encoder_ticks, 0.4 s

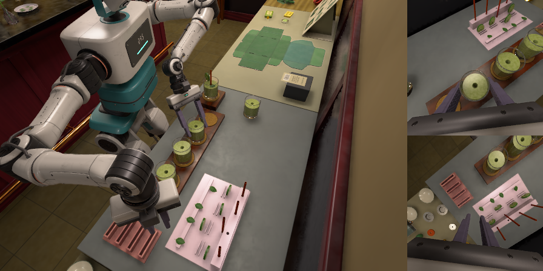R joints 99 82 -82 81 -91 107 -123, 397 -572 187, 0 0 -100, 85 53 0, 28. L joints 102 -2 -108 109 64 -61 82, 382 -146 75, 38 -32 -87, -64 -77 0, 71. Torso joints 322. Camera 563 -727 760, -16 62 -77, 97 22 -3
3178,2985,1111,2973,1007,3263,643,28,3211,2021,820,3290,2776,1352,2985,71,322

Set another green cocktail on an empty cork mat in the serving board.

3178,2985,1111,2973,1007,3263,643,28,3208,2020,819,3288,2774,1353,2986,96,322
